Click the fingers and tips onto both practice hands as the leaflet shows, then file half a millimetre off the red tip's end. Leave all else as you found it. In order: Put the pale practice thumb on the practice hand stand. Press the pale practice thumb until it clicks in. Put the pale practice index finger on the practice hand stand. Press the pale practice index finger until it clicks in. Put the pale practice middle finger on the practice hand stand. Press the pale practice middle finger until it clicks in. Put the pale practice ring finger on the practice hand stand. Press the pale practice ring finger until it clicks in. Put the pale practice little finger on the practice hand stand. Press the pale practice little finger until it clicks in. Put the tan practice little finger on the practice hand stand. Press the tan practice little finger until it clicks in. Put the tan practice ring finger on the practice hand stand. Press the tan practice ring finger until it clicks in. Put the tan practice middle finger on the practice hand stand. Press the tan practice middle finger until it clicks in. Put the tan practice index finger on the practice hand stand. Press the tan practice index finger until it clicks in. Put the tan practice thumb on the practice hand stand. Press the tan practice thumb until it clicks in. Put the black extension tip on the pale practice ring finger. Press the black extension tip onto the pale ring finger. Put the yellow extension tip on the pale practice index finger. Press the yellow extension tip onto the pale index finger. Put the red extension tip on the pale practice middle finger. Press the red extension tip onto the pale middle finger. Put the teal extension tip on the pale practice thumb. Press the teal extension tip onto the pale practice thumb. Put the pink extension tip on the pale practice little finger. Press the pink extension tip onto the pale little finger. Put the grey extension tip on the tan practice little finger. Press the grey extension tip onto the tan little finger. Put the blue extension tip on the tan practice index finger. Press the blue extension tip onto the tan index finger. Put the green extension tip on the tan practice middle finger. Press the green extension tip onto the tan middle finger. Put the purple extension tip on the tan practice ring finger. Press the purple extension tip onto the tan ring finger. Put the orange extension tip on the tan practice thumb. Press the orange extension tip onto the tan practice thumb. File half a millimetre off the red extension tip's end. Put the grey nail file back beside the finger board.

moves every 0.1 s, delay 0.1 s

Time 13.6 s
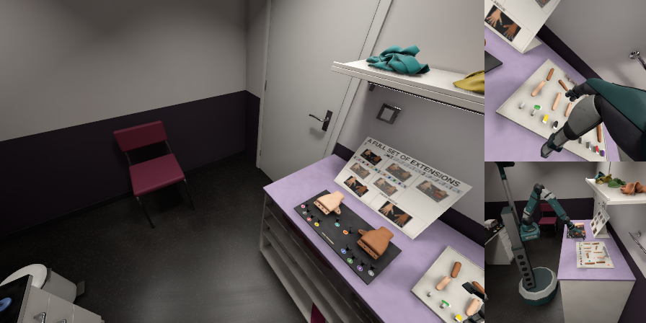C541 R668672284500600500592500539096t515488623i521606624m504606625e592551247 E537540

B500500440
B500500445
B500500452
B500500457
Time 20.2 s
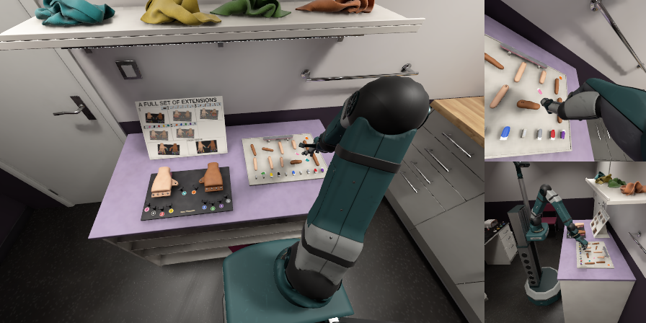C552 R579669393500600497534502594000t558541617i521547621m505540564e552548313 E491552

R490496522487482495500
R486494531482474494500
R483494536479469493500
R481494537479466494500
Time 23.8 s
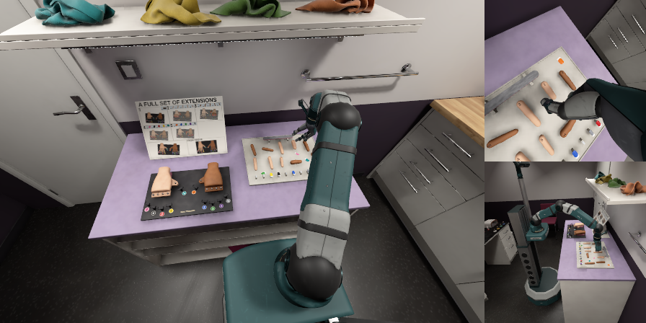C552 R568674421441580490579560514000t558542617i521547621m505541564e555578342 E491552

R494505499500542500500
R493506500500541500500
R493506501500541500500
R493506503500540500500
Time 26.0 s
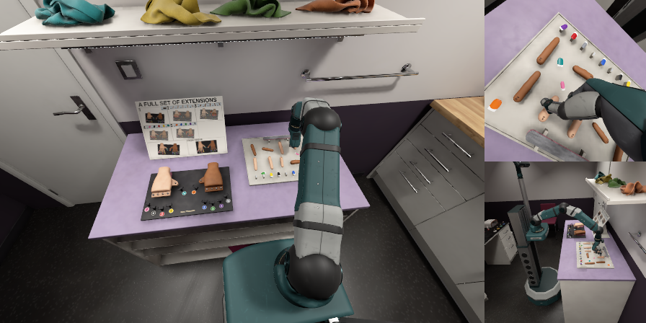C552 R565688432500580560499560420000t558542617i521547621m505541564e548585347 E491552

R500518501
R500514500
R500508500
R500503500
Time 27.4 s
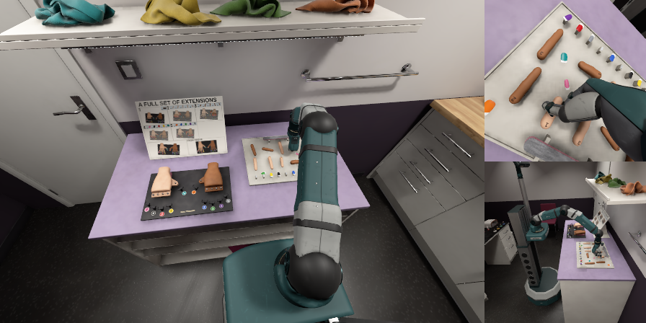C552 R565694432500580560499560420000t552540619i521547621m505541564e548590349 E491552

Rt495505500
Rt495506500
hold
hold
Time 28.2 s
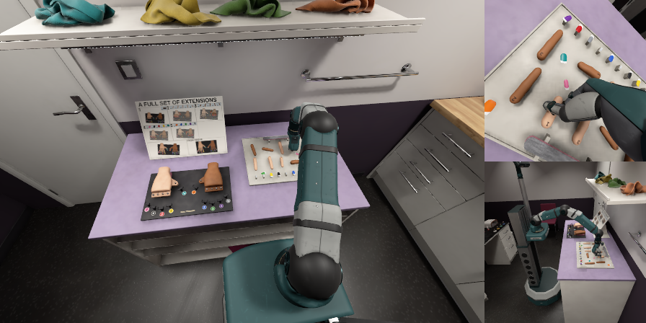C552 R565693432500580560499560420000t551542619i521549622m505541564e548589348 E491552

R495474494500495500500
R490467489500489500500
R485465484500481500500
R482469480500473500500
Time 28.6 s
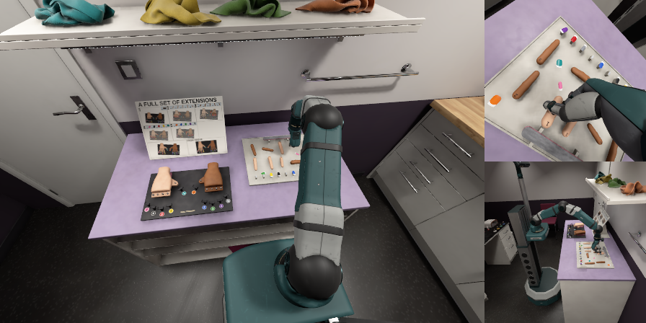C552 R563682429496580560506560421000t551542619i521550622m505541564e547580344 E491552

R482481479499465500500
R482492480499460500500
R482498482500458500500
R482499484500457500500
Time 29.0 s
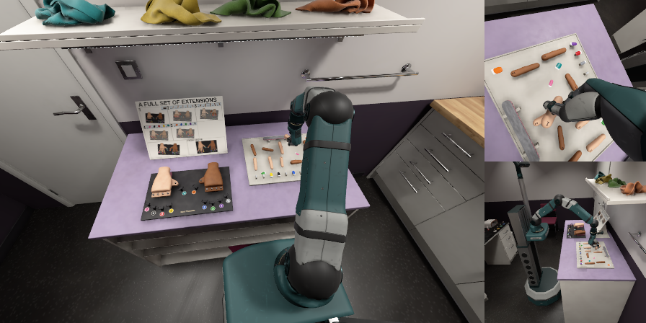C552 R554674421468580551543560433000t551542619i521550622m505541564e545568337 E491552

R480499486499456500500
R479500489499456500500
R477500491500455500500
R475500493500454500500
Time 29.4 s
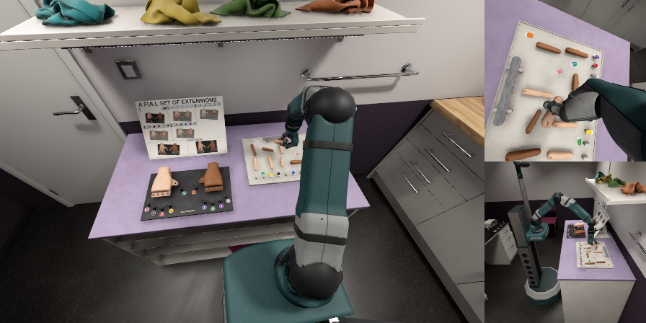C552 R543673412442580516577560479000t551542619i521550622m505541564e542564334 E491552

R472500494500453500500
R470500495500452500500
R466499496500451500500
R463499496500451500500
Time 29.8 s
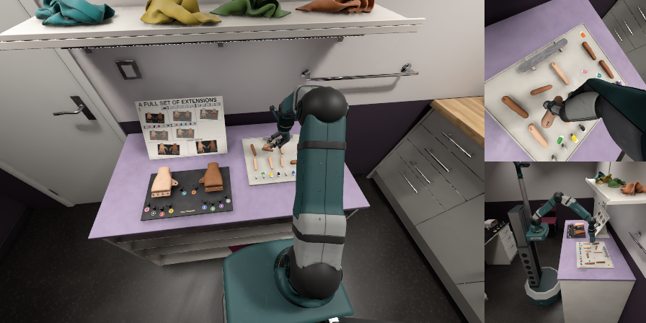C552 R532673409443580479575560527000t551542619i521550622m505541564e538564335 E491552

R460500495500450500500
R457500493500448500500
R453500491500447500500
R450500489500446500500
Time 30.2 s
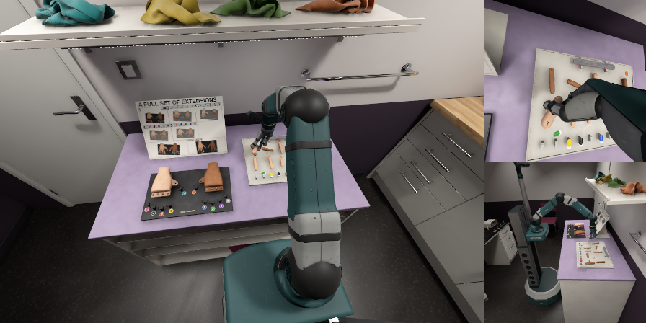C552 R514673405479580443528560575000t551542619i521550622m505541564e526567337 E491552

R448500485500446500500
R448500482500446500500
R449500480500447500500
R451500480500449500500
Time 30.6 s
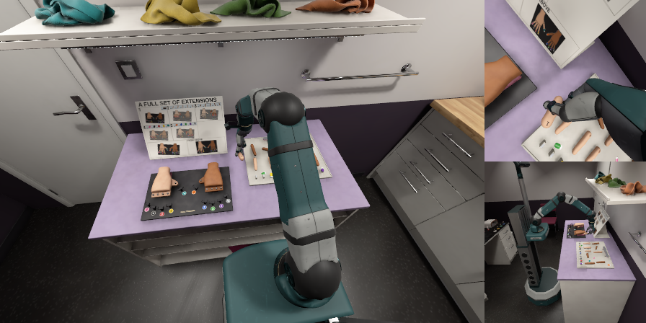C552 R496673399521580443472560575000t551542619i521550622m505541564e517568335 E491552

R453499480500452500500
R455499480500454500500
R458500478500455500500
R460500476500455500500
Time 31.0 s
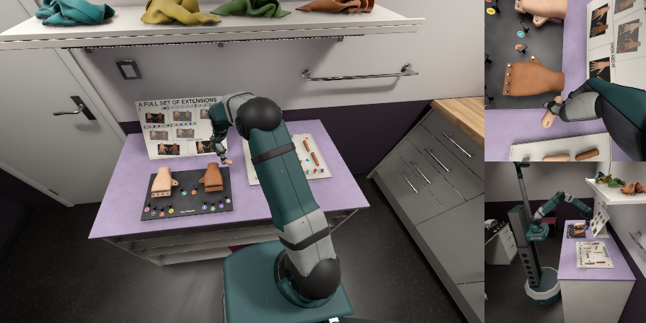C552 R476673391553580472429560537000t551542619i521550622m505541564e505568331 E491552

R463500475500456500500
R467500476500459500500
R480500485500474500500
hold
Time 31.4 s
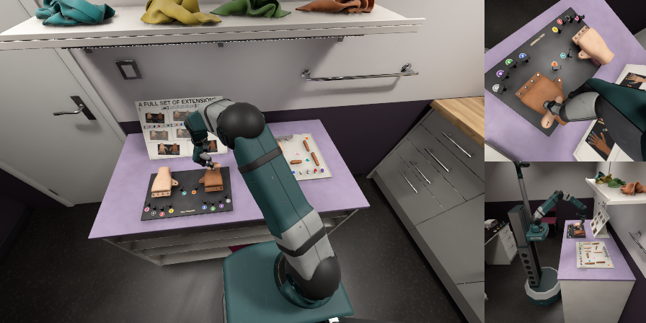C552 R459673382559580514422560482000t551542619i521550622m505541564e495567323 E491552

hold
hold
R488500489500482500500
R476500478500464500500
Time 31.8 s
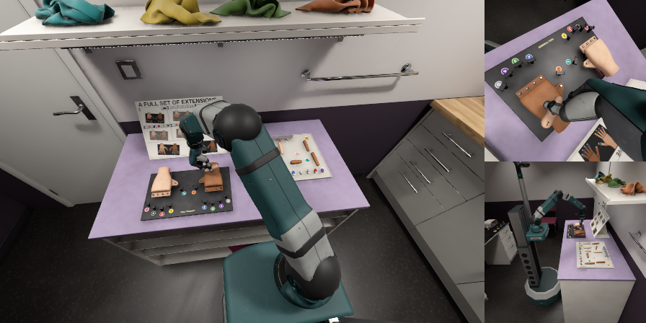C552 R458673381558580517423560478000t551542619i521550622m505541564e494566322 E491552

R472499473500458500500
R475500475500458500500
R478500477500459500500
R480500478500459500500
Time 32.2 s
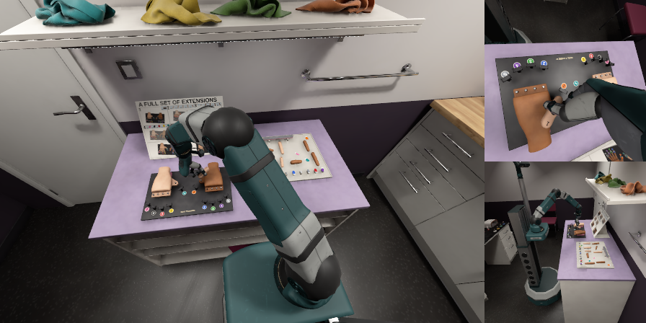C552 R447673373540580545446560441000t551542619i521550622m505541564e490564316 E491552

R481500480500460500500
R482500482500461500500
R483500484500462500500
R483500485500463500500
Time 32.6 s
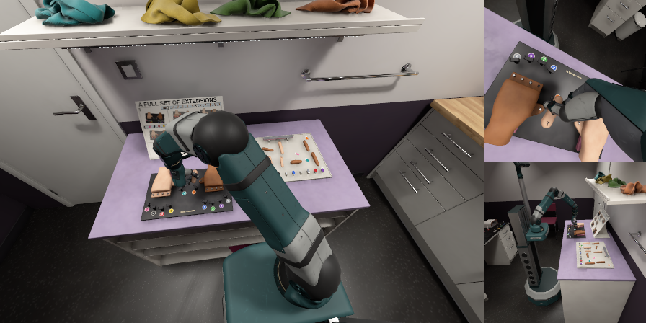C552 R438673365508580560489560421000t551542619i521550622m505541564e487562310 E491552

R483500488500465500500
R482501490500469500500
R481503491500476500500
R481504492500483500500
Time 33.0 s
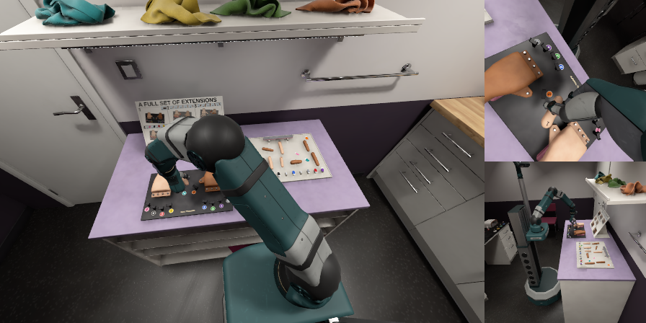C552 R428674358475580555533561428000t551542619i521550622m505541564e484562307 E491552

R486504494500489500500
R491503497500494500500
R495501499500497500500
hold
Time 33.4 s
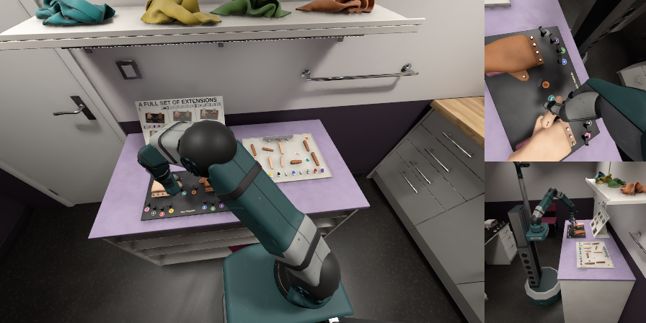C552 R422675356467580551543560433000t551542619i521550622m505541564e482563306 E491552

hold
hold
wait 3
R502505500
R503510500
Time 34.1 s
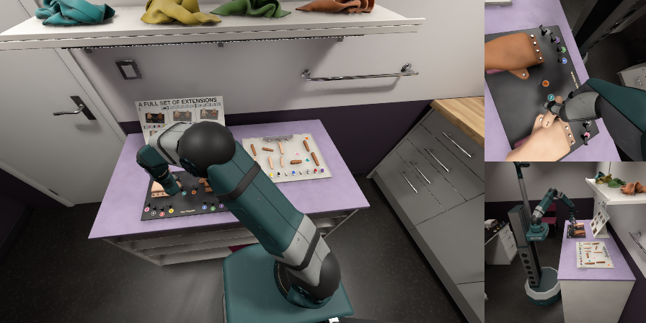C552 R422675356467580550544560433000t551542619i521550622m505541564e482564307 E491552

R503514500
R503516501
R502513500
R501508500
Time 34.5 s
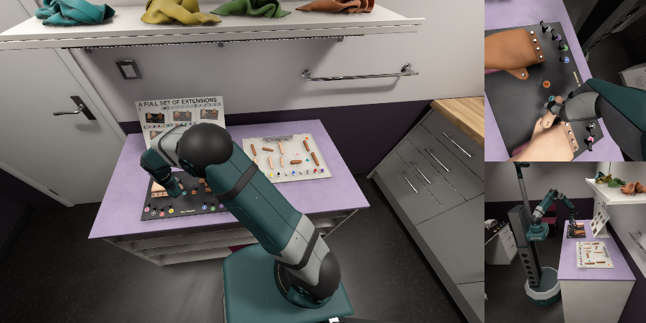C552 R423682356467580550544560433000t551542619i521550622m505541564e480566308 E491552

R500503500
hold
hold
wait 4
R498501502
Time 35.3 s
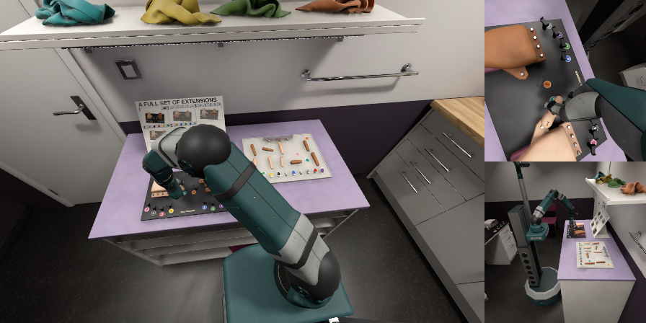C552 R423683356467580550544560433000t551542619i521550622m505541564e480567308 E491552

R496502504500499500500
R494504506500498500500
R493505506500497500500
R495504505
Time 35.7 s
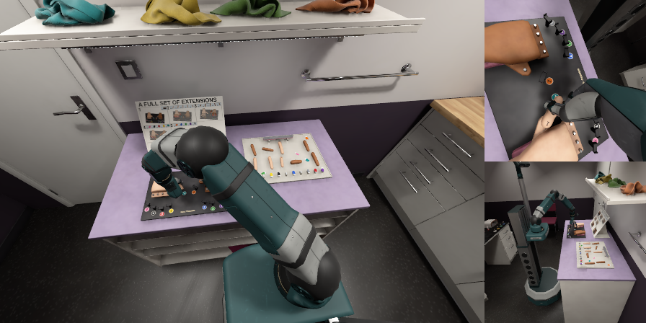C552 R421684358466580550545560434000t551542619i521550622m505541564e479569309 E491552

R498503503
R500502500
R501501499
R501501499
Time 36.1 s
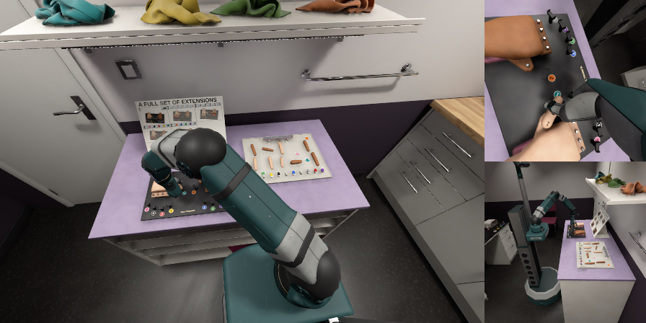C552 R420686359465580549546560435000t551542619i521550622m505541564e478571310 E491552

hold
R500501500
R500501501
R499501502
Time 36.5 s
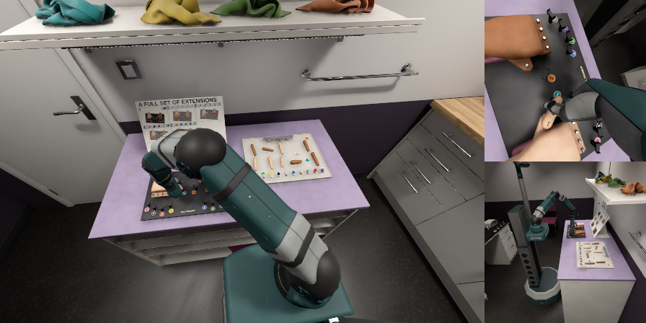C552 R420686359465580549546560435000t551542619i521550622m505541564e478571310 E491552

hold
R500500499
R501501498
R501501498
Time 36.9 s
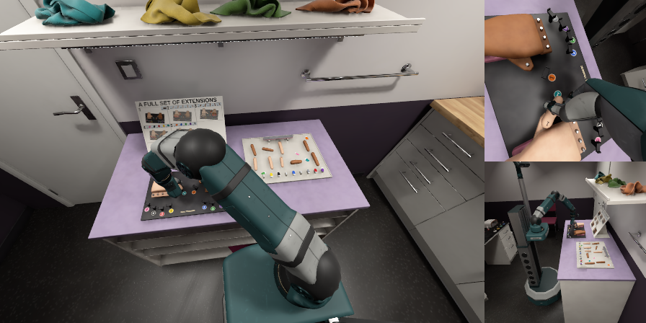C552 R420686359465580549546560435000t551542619i521550622m505541564e478571310 E491552

R501501498
R501501499
R501501500
R500501501
hold
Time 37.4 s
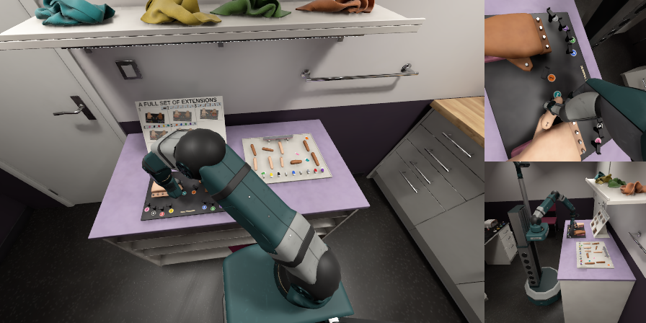C552 R420687359465580549546560435000t551542619i521548621m505541564e478571310 E491552

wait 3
Rt504496500
Rt504495500
Rt504494501
Rt504497500
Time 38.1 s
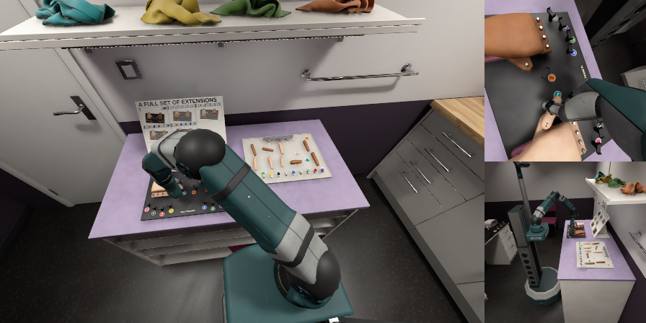C552 R420687359465580549546560435000t555537619i521548621m505541564e477571310 E491552

Rt504502498
Rt504504497
Rt504504497
Rt502502498
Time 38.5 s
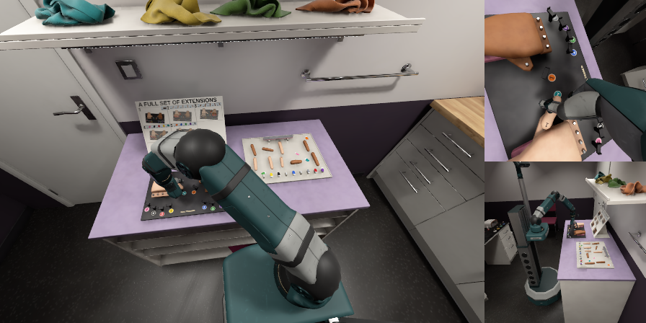C552 R420687359465580549546560435000t559539617i521548621m505541564e477571310 E491552

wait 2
Rt500501500
Rt500502500
Rt501500500
R500497500t500499500
R500494499t500499500
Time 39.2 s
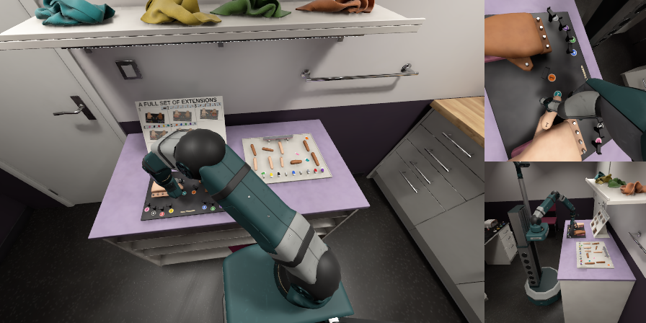C552 R420687359465580549546560435000t561541616i521548621m505541564e477571310 E491552

R500487499
R499481499t498499501
R499481499500499500500t496498502
R500486500t495498503
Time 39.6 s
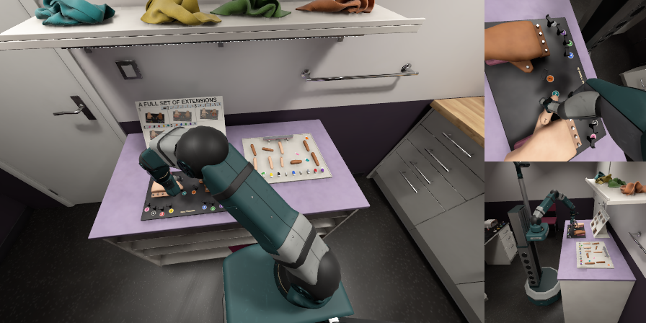C552 R419680359465580549546560435000t559540617i521548621m505541564e479568309 E491552

R500492500t496498502
hold
Rt499499501
hold
Rt501500500i500501500
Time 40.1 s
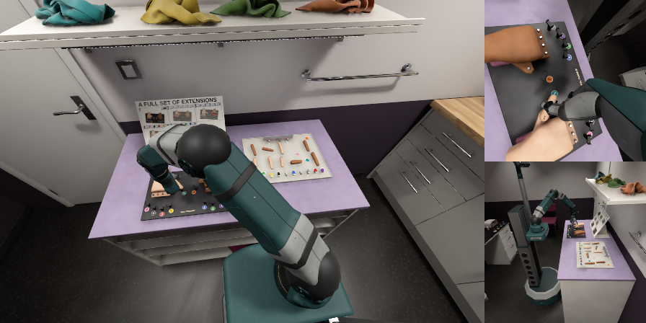C552 R419678358465580549547560435000t555538619i521548621m505541564e480567308 E491552

Rt504507497i501510504m500498506
Rt517530481i503545504m500504534
Rt511552465i505576490m499546561
Rt496554462i504574477m499605536
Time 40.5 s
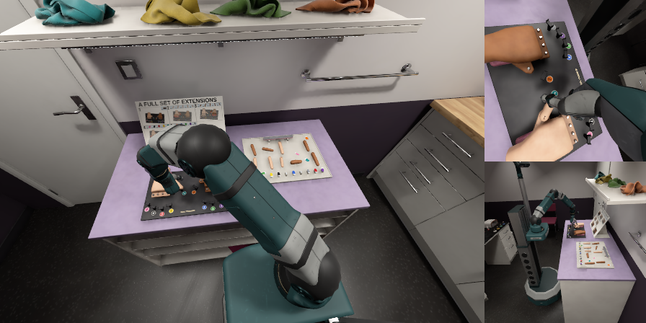C552 R419678358465580549547560435000t573565602i524593626m505546603e480567308 E491552

Rt484538472i503548473m499606500
Rt490516487i501521482
Rt496505496i500505495m500513491
Rt501497503i496489510m500492506
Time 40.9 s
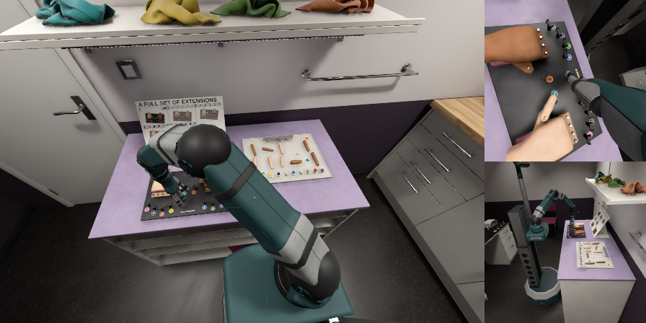C552 R419678358465580549547560435029t561601574i527640600m504649606e480567308 E491552

Rt497485511i491460526m499452520
Rt488472514i492430525m500412499
Rt476461508i496423512m502413466
Rt467457495i499451501m503448451
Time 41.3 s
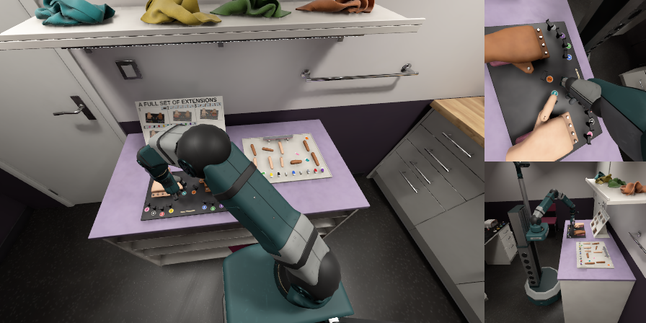C552 R419678358465580549547560435000t552582588i517586629m503575619e480567308 E491552

Rt475469492i499482497m502484466
Rt485484494i500495499
Rt495497498i500496499m500499496
R500500500500501500500t497498499
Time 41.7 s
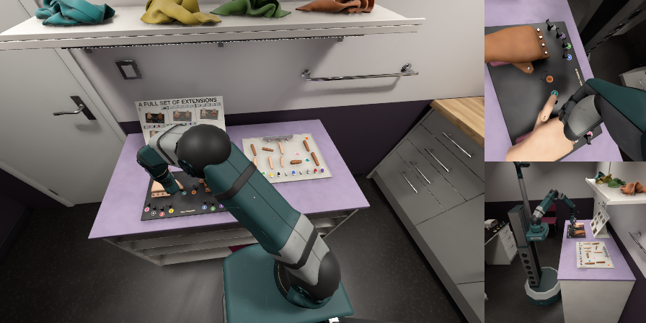C552 R419678358465580549547560435000t523546581i517552626m506544575e480567308 E491552

R500499501501506501500i500498499
R500498501502513503500i500497499
R499497501503524506500
R498496502504533509500i500499500
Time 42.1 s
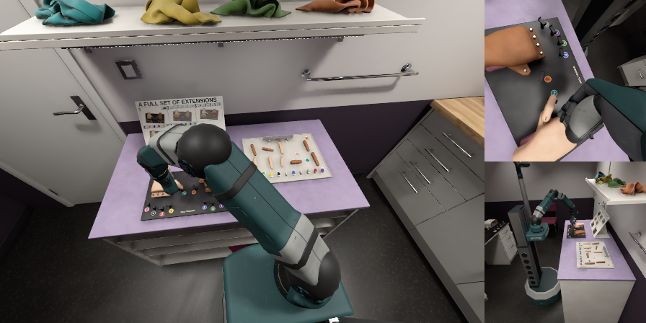C552 R419678359470578555535563431000t521545581i517548625m506543575e480566308 E491552

R497496503503538512500
R497496503502541513500
R497497503500541514500
R498498503499540515500
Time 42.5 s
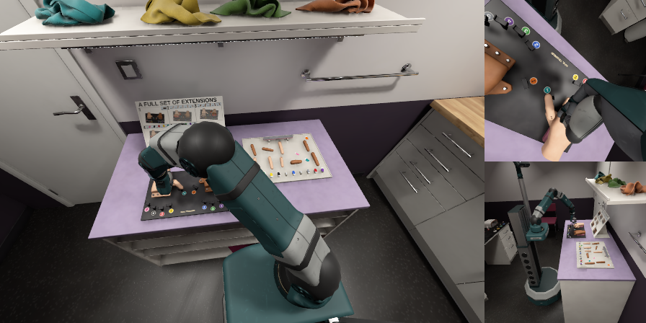C552 R419676361493572569481567428000t521544581i517548625m506543575e482564306 E491552

R498499503497540516500
R498499503496540517500
R498499503495540518500
R499498504494539519500
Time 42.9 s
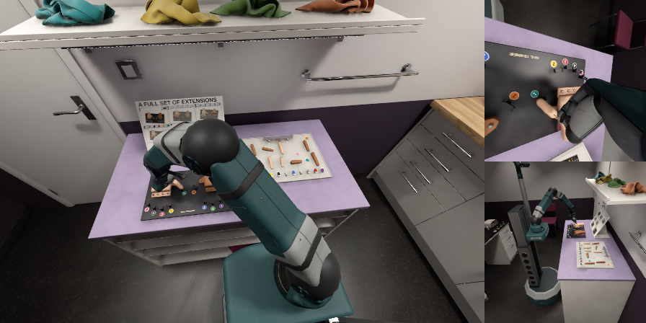C552 R419675363518578560424550458000t521544581i517548625m506543575e484562306 E491552

R500498504492539520500
R500498504491538521500
R501499505490537522500
R502499505490537523500
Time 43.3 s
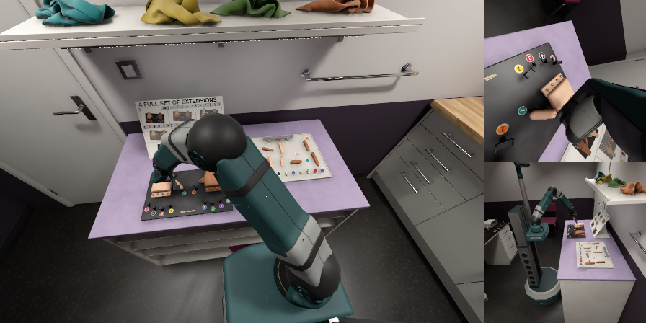C552 R419675364520590538402520505000t521544581i517548625m506543575e487559307 E491552

R503501506489536524500
R504503507488534524500
R504507507489530522500
R504511506491524519500
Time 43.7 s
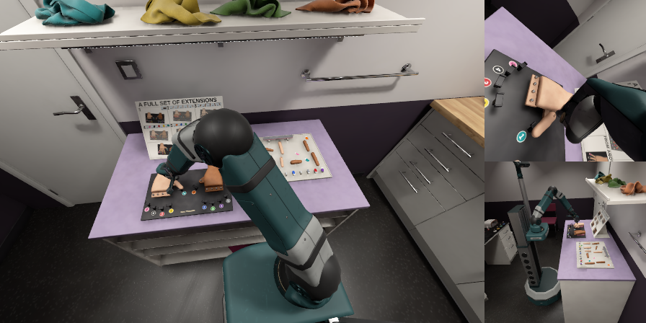C552 R420676366503598517412494548000t521544581i517548625m506543574e489559308 E491552

R503514504494516513500
R502515503496509507500
R500514502499504503500
R500513500500501501500
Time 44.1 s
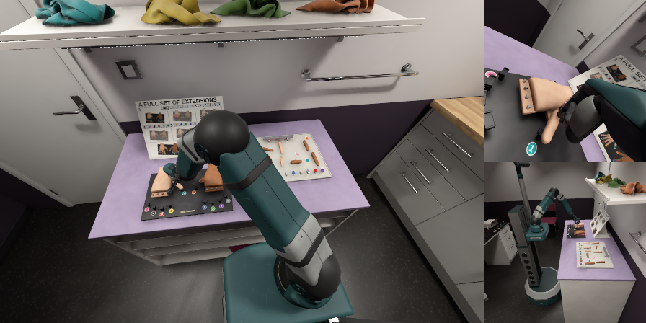C552 R420681367489599510426485566000t521544581i517546624m506543574e488562312 E491552

R501515499
R501516499i499503501
R502516499i499504501
R502515499i499505502
R502508499i499504501
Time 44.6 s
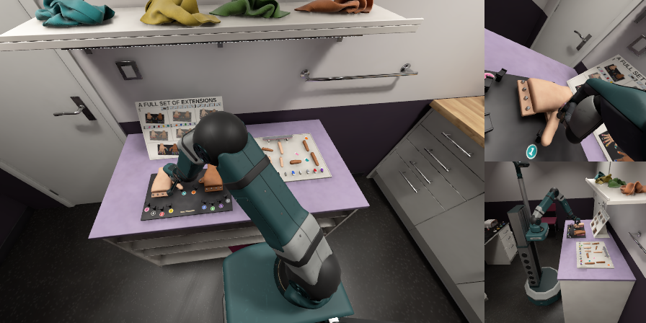C552 R419682368487599511427483566000t521544580i518545623m506543574e486563313 E491552

R501500499
R501490500i499505502
R501482500
R501485500i500503501
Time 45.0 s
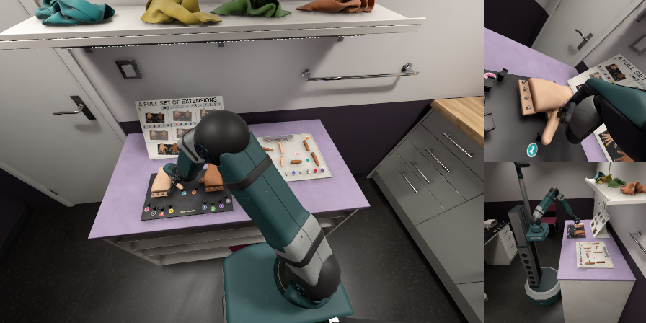C552 R420680367488599510426485566000t521544580i517546624m506543574e489561311 E491552

Ri500500501
Ri500499500
hold
Rt503509506i502506502m500495492
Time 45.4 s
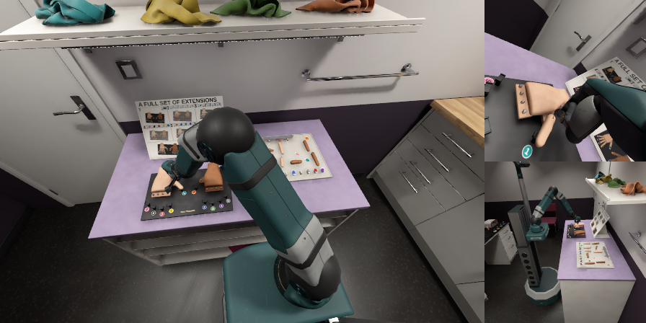C552 R420677367489599510426485566000t521544581i517548625m506543574e490559310 E491552

Rt509513508i503510502m500497490
Rt509513508i503509502m500498491
Rt509511508i502501500
Rt509505510i501494497
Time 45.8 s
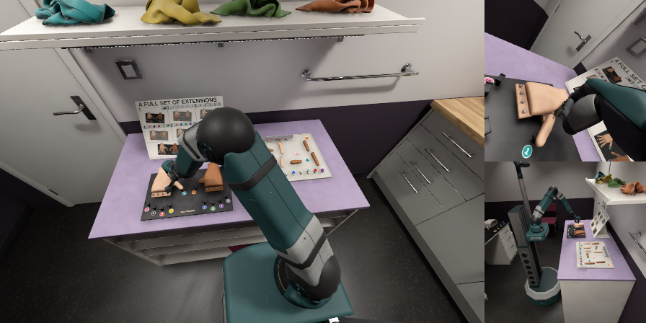C552 R420677367489599510426485566000t528555588i520558627m506540565e490559310 E491552

Rt510501511
Rt510495513i500493497
Rt511492512i500494497
Rt511492509
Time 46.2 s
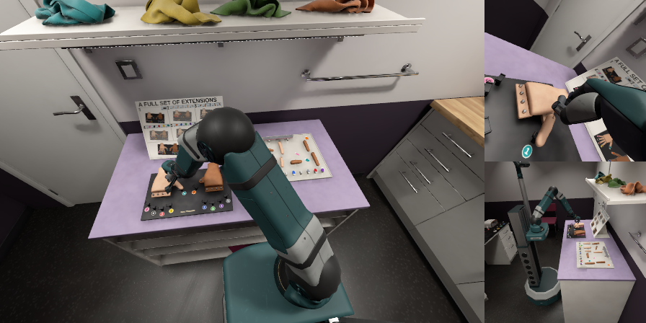C552 R420677367489599510426485566000t540558602i521552624m506540564e490559310 E491552

Rt509494506
Rt506496504
Rt504497503
Rt502497503
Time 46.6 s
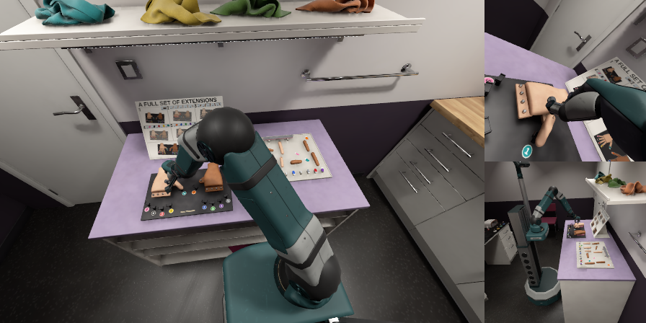C552 R420677367489599510426485566000t552549612i521547622m506540564e490559310 E491552

Rt497497504
Rt501497502
Rt502498502
Rt503498501
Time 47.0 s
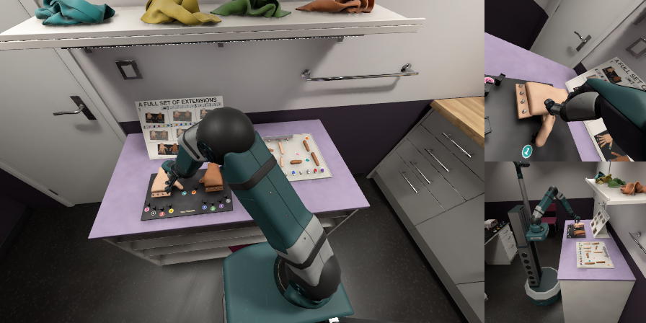C552 R420677367489599510426485566000t553545616i521547622m506540564e490559310 E491552

Rt501498501
Rt501498501
hold
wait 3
R505498502501499498500t500499500
